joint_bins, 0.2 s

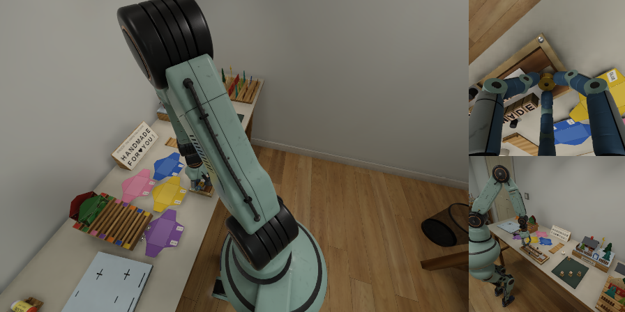R joints 37 25 136 19 14 -81, 249 -208 52, 0 -1 -100, 90 43 0, 23, tips 0 -20 146, 17 9 146, -17 10 146. Torso joints 283. Base. Head -73 51. Camera -6 137 728, 18 -61 -77, -96 -29 0

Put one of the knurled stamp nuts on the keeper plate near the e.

128 127 128 129 129 75 41 128 128 128 128 129 128 128 128 128 128 128 128 128 128 128
